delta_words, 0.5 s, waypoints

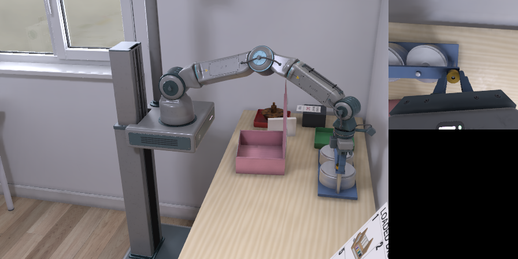R 487 827 1380, -1 100 0, -13 0 -99, 29. Base. Camera 958, -2 43 90, 100 5 0

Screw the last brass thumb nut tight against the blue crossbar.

R right 1 up 2 tipnear 1 ccw 26 open 14 B500500501
